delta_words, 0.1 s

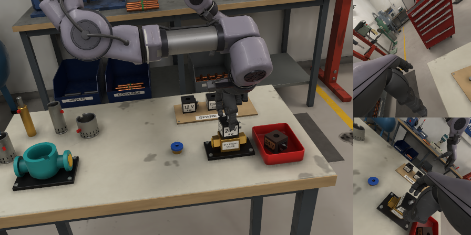R 91 486 745, 0 100 0, -19 0 98, 50, tips 15 15 124, 23 79 125, 5 80 125, -12 42 57, -28 39 52. L 138 455 1119, 0 100 0, -95 0 -30, 96, tips 15 12 123, 26 -105 124, 5 -106 125, -16 -106 122, -40 -102 103. Camera 589, -4 54 84, 100 8 0

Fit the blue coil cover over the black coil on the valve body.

R left 8 up 24 tipaway 0 open 8t500496500i501503500m500503500r500499506l501498506 L right 0 tipaway 0
